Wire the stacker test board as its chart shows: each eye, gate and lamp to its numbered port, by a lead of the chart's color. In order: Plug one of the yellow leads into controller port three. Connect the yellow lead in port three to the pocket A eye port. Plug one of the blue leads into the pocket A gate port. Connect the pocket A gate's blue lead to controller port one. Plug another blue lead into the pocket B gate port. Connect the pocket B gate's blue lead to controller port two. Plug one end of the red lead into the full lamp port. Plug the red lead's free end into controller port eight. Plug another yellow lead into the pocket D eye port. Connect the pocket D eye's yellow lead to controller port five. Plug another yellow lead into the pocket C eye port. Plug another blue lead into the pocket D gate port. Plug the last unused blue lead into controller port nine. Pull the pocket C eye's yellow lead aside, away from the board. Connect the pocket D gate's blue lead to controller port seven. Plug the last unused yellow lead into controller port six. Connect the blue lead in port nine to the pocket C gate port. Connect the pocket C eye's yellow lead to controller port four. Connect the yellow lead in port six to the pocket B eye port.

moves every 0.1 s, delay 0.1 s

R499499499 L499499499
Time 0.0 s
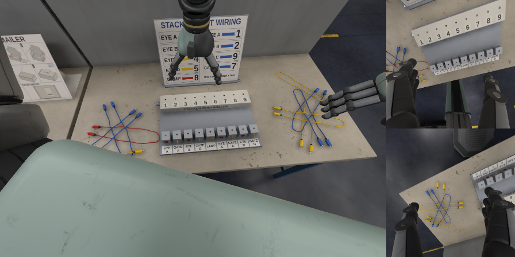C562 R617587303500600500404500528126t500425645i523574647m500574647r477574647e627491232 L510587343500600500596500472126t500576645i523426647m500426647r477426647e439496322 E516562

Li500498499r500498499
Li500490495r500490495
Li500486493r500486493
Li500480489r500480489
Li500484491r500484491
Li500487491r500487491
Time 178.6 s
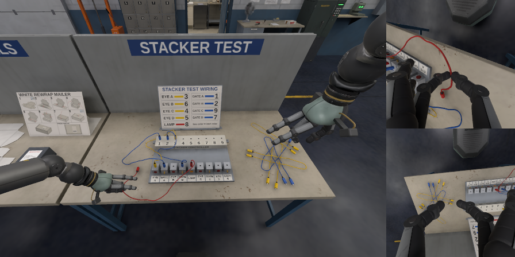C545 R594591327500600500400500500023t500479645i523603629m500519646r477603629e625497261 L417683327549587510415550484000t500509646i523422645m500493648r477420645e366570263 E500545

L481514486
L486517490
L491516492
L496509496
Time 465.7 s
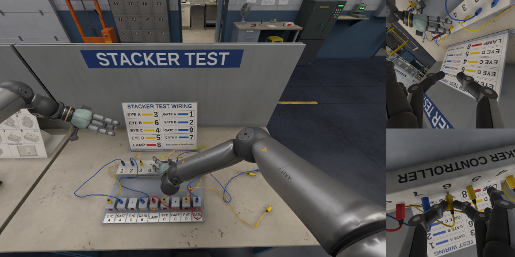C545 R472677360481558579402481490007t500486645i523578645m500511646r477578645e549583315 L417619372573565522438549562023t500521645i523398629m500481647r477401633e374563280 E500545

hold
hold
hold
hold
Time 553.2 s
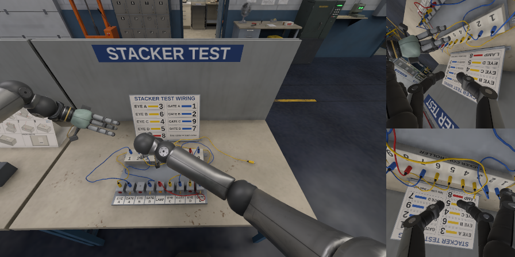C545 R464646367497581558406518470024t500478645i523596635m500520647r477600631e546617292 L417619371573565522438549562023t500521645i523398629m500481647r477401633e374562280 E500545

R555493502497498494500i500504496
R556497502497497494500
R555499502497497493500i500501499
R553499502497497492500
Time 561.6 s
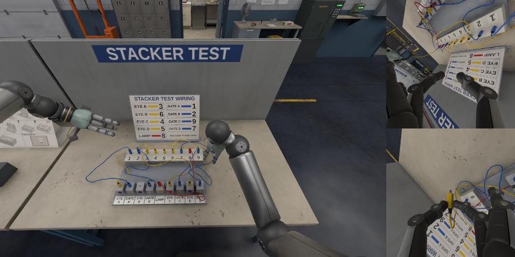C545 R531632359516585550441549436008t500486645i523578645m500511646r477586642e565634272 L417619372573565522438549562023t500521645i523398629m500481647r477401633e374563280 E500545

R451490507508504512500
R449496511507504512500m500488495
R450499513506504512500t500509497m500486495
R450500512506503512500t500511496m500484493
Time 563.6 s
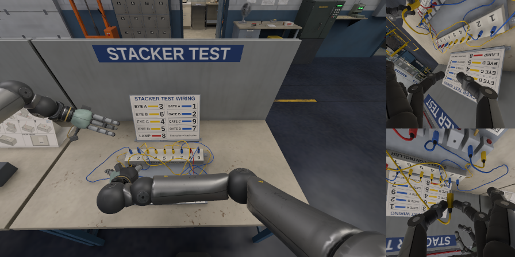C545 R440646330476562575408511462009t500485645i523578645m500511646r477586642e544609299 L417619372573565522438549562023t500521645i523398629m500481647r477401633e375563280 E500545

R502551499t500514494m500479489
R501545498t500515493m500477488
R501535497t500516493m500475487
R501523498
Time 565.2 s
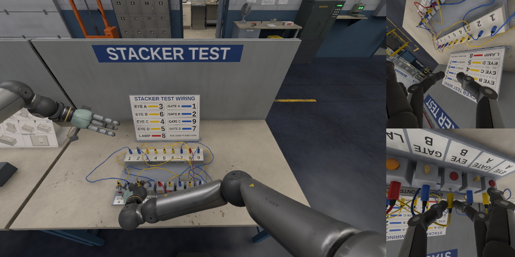C545 R440676329474561574408508461009t500485645i523578645m500511646r477586642e541611297 L417619372573565522438549562023t500521645i523398629m500481647r477401633e374563280 E500545

hold
hold
hold
hold
R501497499
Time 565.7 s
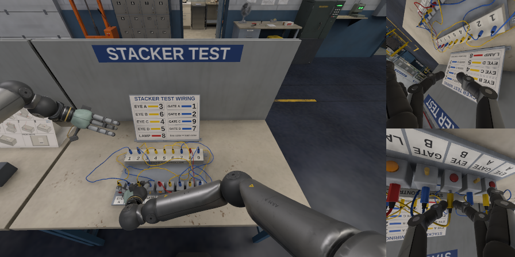C545 R440676329474561574408508461009t500485645i523578645m500511646r477586642e541611296 L417619372573565522438549562023t500521645i523398629m500481647r477401633e374563280 E500545

R501495499
hold
R501498500
R501500500
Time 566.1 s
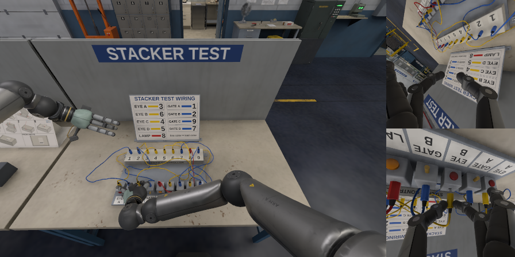C545 R440675329474562574408508461009t500485645i523578645m500511646r477586642e541610297 L417619372573565522438549562023t500521645i523398629m500481647r477401633e374563280 E500545

R501501499
R501502499
R501502499
hold
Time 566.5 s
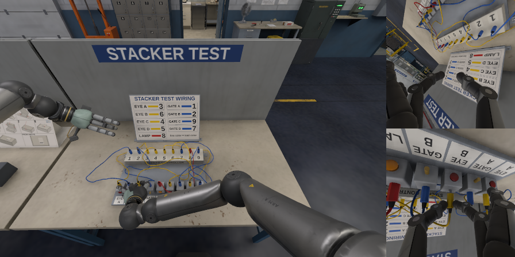C545 R440676329474561574408508461009t500485645i523578645m500511646r477586642e541611296 L417619372573565522438549562023t500521645i523398629m500481647r477401633e374563280 E500545

hold
hold
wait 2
R501499499501500501500
R502500499502500501500
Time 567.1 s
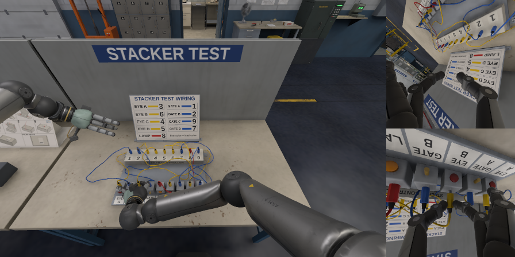C545 R440676329474561574408508461009t500485645i523578645m500511646r477586642e541610297 L417619372573565522438549562023t500521645i523398629m500481647r477401633e374563280 E500545

R502500499502500501500
R501501499502500501500
R501501499
R501501499t500509496m500487494
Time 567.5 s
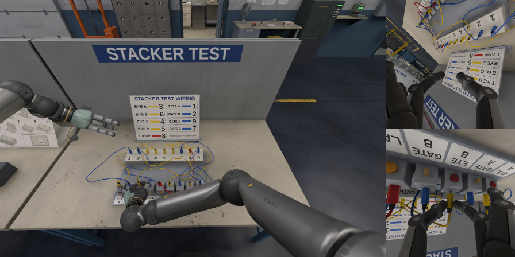C545 R440677329473559576408508461009t500485645i523578645m500511646r477586642e540609297 L417619372573565522438549562023t500521645i523398629m500481647r477401633e374563280 E500545

Rt500511496m500484493
R501501499t500513494m500482491
Rt500514494m500479490
Rt500516493m500477488
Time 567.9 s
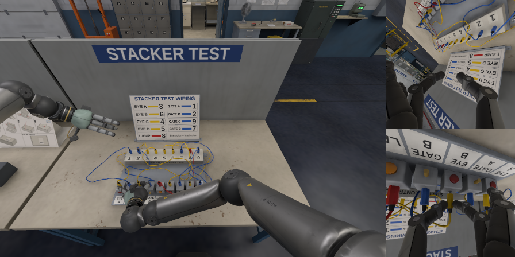C545 R440677329473559576408508461008t500485645i523578645m500511646r477586642e540609297 L417619372573565522438549562023t500521645i523398629m500481647r477401633e374563280 E500545

Rt500517492m500474486
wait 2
R502502500t500522489m500468480
R502504500500500501500t500523488m500466479
R502506500
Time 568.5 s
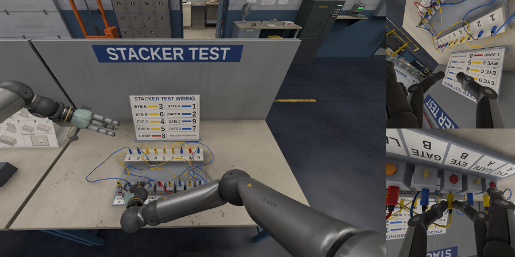C545 R440677329472559576408508461007t500486644i523578645m500511646r477586642e540610297 L417619372573565522438549562023t500521645i523398629m500481647r477401633e374563280 E500545

R502507501m500466479
R501509501499500500500
R501509501
hold
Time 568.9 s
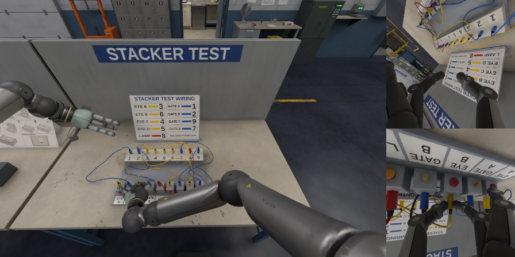C545 R439679330472558576408507461006t500486644i523578645m500510645r477586642e539610297 L417619372573565522438549562023t500521645i523398629m500481647r477401633e374563281 E500545

hold
hold
R501507501
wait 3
Re496498500
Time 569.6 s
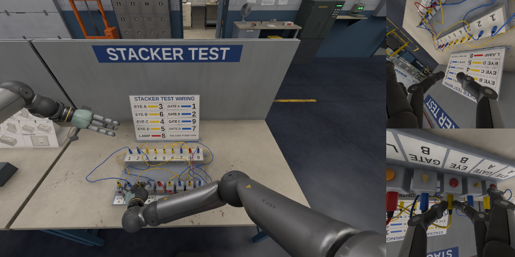C545 R439679330472558576408506461006t500486644i523578645m500510645r477586642e539610297 L417619372573565522438549562023t500521645i523398629m500481647r477401633e374563281 E500545

Re493493503
Re492492504
R501505501499500499500t500515494m500479490r500501499e493494503
R500501499t500503499m500496499r500501500
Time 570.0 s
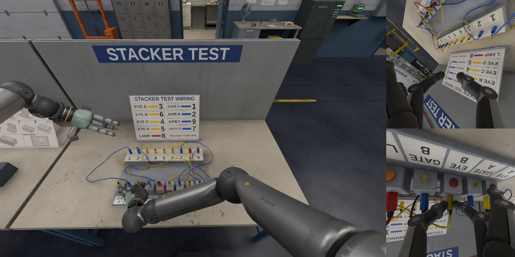C545 R439679330472558576408506461006t500486644i523578645m500510645r477586642e537607299 L417619372573565522438549562023t500521645i523398629m500481647r477401633e374563281 E500545

R500498498t500499500m500500501
Rm500501500r500501499
Rt500500499
R501499499t500500499m500501499
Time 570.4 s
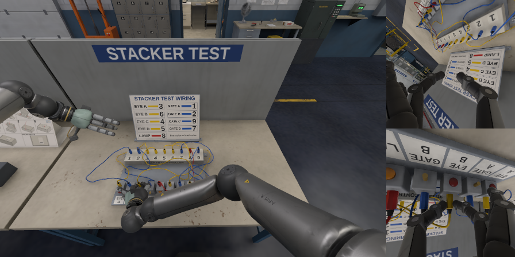C545 R440678329472559576408507461011t500483645i523578645m500512646r477586642e537606299 L417619372573565522438549562023t500521645i523398629m500481647r477401633e374562280 E500545

R501498499t500497499i500502499m500505499r500502499
Rt500495500i500512493m500507500r500508495
R501494499t500494500i500516490m500506501r500512492
R501482499t500497501i500516490r500512491
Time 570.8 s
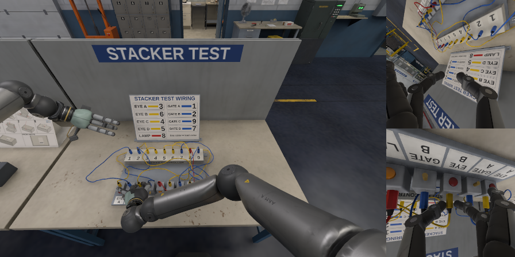C545 R440678329472559576408507461016t500481644i523580644m500515645r477589640e537606299 L417619372573565522438549562023t500521645i523398629m500481647r477401633e374562280 E500545

R501469500i500512492m500502501r500509493
R502457500i500508494r500506494
R504450500499498500500t500501500i500507495r500504496
R509448499498496499500i500505496r500504497
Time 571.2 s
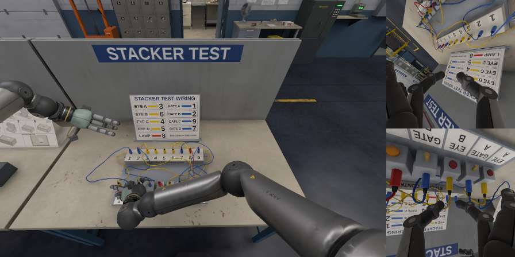C545 R440663329472559575408507461023t500478645i523598633m500519646r477599632e544605302 L417619372573565522438549562023t500521645i523398629m500481647r477401633e374562280 E500545

R517449500498495498500i500504497r500502498
R527455501497494498500r500504496
R538464502497493499500i500502498r500502498
R548478502498493499500i500501499
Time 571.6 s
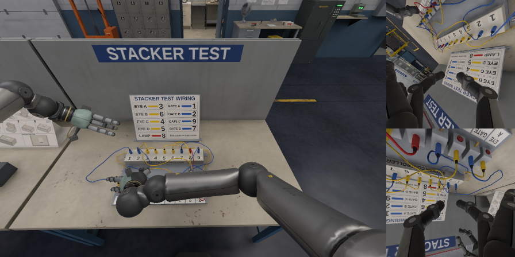C545 R447644329468563571412507454023t500479645i523602630m500519647r477601631e555609301 L417619372573565522438549562023t500521645i523398629m500481647r477401633e374562280 E500545

R554490502498493498500
R555497501498493498500i500502498
R553500501498493499500i500502498
R552500501498493499500
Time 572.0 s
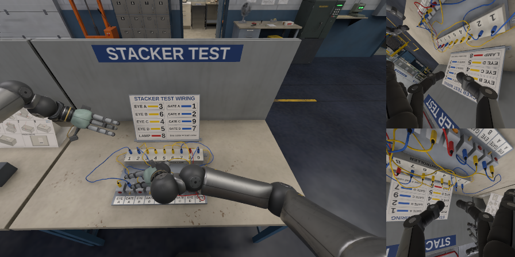C545 R471638331461566564418507443023t500479645i523601630m500519647r477603629e581624285 L417619371573565522438549562023t500521645i523398629m500481647r477401633e374562280 E500545

R550499501498494499500e511532442
R550499501498494499500e496526451
R549499502498494499500e503509478
R552499504497494499500e534488504
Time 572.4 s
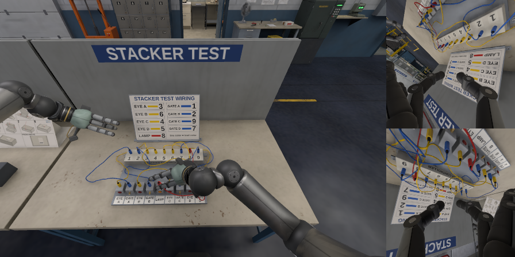C545 R490638332456568559424506435023t500479645i523601631m500519647r477603629e584634267 L417619372573565522438549562023t500521645i523398629m500481647r477401633e374562280 E500545

R555499505497494499500e563470515
R558498506498494499500e577459510
R557497505498494500500e572457498
R555496503498493500500
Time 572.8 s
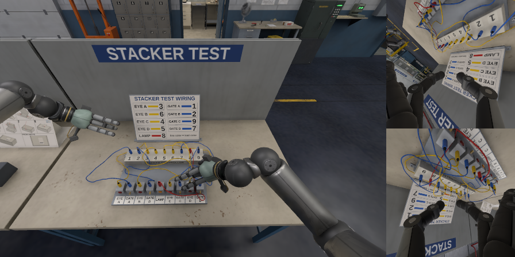C545 R513639333452571552431506428023t500479645i523601631m500519647r477603629e608623268 L417619372573565522438549562023t500521645i523398629m500481647r477401633e374563280 E500545

R555496502498492500500
R554497503498492500500
R555498504499493500500
R555499504499493500500
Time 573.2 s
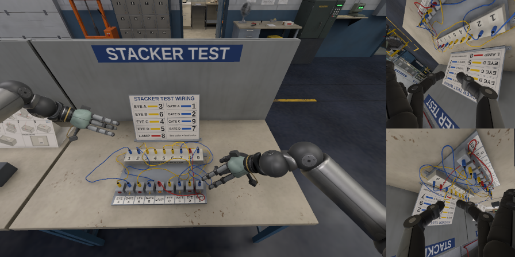C545 R536638335447573543439503421023t500479645i523601631m500519647r477603629e630608260 L416619372573565522438549562023t500521645i523398629m500481647r477401633e374563280 E500545

R555499504499492501500
R553501503498493501500
R550504502498493500500
R537509501499495500500
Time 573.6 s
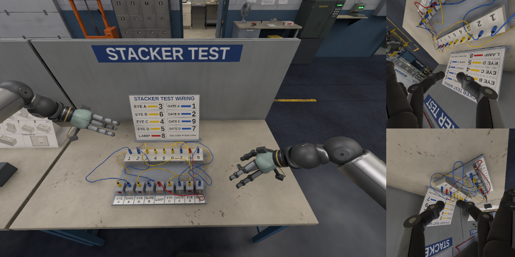C545 R562639337442574534449500414023t500479645i523601631m500519647r477603629e643592248 L416619372573565522438549562023t500521645i523398629m500481647r477401633e373563280 E500545

R522513500500497500500
R510509499
R503503499
hold
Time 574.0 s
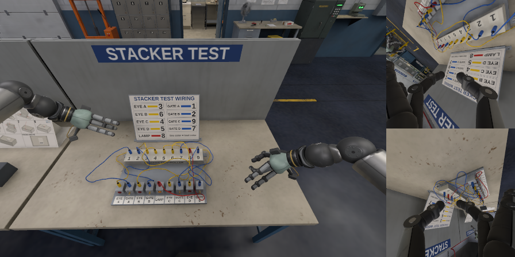C545 R571643337441574531453500412023t500479645i523601631m500519647r477603629e644590246 L416619372573565522438549562023t500521645i523398629m500481647r477401633e373563280 E500545

hold
hold
hold
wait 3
R486499497500502500500e494512504
